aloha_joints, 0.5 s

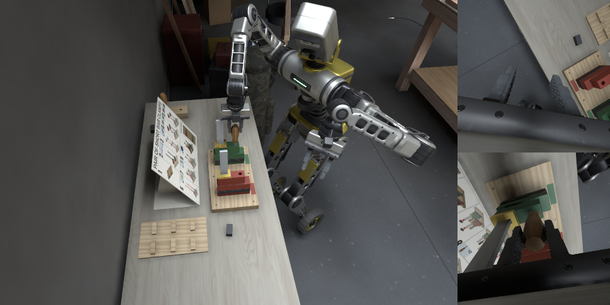R joints 142 2 -142 99 -29 54 171, 412 -41 223, 0 1 -100, -85 53 0, 34. L joints 122 79 -89 122 -90 102 61, 385 357 333, 40 14 -91, 34 -94 0, 53. Torso joints 367. Base. Camera 962 722 1102, -38 -56 -74, -82 57 -1
[2.126, 1.379, -1.556, 2.136, -1.572, 1.786, 1.058, 0.48, 2.485, 0.029, -2.482, 1.731, -0.506, 0.935, 2.981, 0.31, 0.367, 0.000, 0.000, 0.000]

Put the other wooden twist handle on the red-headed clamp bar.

[2.126, 1.380, -1.556, 2.137, -1.571, 1.787, 1.058, 0.48, 2.507, 0.040, -2.467, 1.716, -0.496, 0.975, 2.966, 0.44, 0.367, 0.000, 0.000, 0.000]
